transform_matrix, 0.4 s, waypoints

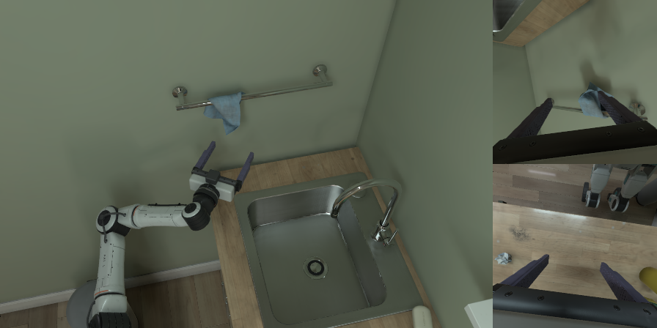R 515 -241 1042, 0 0 -100, 0 100 0, 128. L 466 651 1234, 54 84 -10, -84 54 0, 114. Camera 332 -223 2356, 12 59 -80, 98 -21 -1
right matrix: -1.000 0.001 0.000 0.515 0.001 1.000 0.000 -0.241 0.000 0.000 -1.000 1.042; gripper: 0.128
left matrix: -0.051 -0.842 0.537 0.466 -0.083 0.540 0.838 0.651 -0.995 -0.002 -0.098 1.234; gripper: 0.114

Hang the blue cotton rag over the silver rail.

right matrix: -1.000 0.001 0.000 0.515 0.001 1.000 0.000 -0.241 0.000 0.000 -1.000 1.041
left matrix: -0.055 -0.843 0.535 0.487 -0.090 0.537 0.838 0.622 -0.994 -0.003 -0.105 1.194; gripper: 0.128
